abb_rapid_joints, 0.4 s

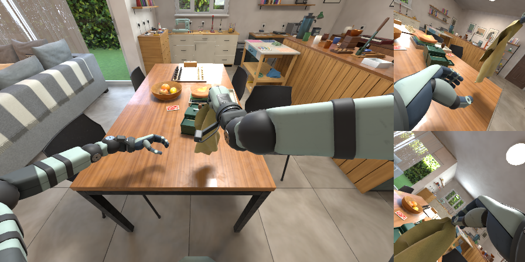R joints 156 18 53 124 50 42 4, 538 -42 1102, 75 14 -65, 64 12 76, 0, tips 10 35 105, 15 40 105, 3 41 106, -11 39 102. L joints 93 57 66 87 -3 -44 -21, 533 144 885, -37 -88 -30, -92 39 1, 39, tips 12 -14 104, 18 -66 105, 3 -65 105, -11 -66 102. Torso joints 600. Base. Head 0 42. Camera 138 1 1340, 74 0 -67, 0 -100 0
T_ROB_R: MoveAbsJ [155.6,17.8,53.4,124.4,49.9,42.1,3.6], vmax, fine, tool0;
T_ROB_R: g_MoveTo 0.0;
T_ROB_R: Set_thumb [9.6,35.4,105.4];
T_ROB_R: Set_index [14.8,39.9,104.5];
T_ROB_R: Set_middle [3.3,41.0,105.6];
T_ROB_R: Set_ring [-11.0,38.5,102.0];
T_ROB_L: MoveAbsJ [92.8,57.2,66.5,87.0,-3.5,-43.9,-21.2], vmax, fine, tool0;
T_ROB_L: g_MoveTo 39.3;
T_ROB_L: Set_thumb [12.2,-13.5,104.2];
T_ROB_L: Set_index [17.7,-65.5,105.1];
T_ROB_L: Set_middle [3.4,-65.3,105.2];
T_ROB_L: Set_ring [-10.6,-65.8,102.1];
Set_torso [599.9];
Set_base [0.0,0.0,0.0];
Set_head [0.0,42.0];

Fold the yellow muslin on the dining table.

T_ROB_R: MoveAbsJ [155.6,18.0,53.3,124.5,49.7,42.2,3.4], vmax, fine, tool0;
T_ROB_R: Set_thumb [14.4,54.5,98.8];
T_ROB_R: Set_index [16.7,30.9,101.0];
T_ROB_R: Set_middle [3.6,35.9,103.2];
T_ROB_R: Set_ring [-11.0,38.9,102.3];
T_ROB_L: g_MoveTo 39.5;
T_ROB_L: Set_thumb [12.3,-13.3,104.2];
T_ROB_L: Set_index [17.7,-65.6,105.0];
T_ROB_L: Set_middle [3.5,-65.4,105.2];
T_ROB_L: Set_ring [-10.6,-66.4,102.2];
Set_head [0.0,42.1];
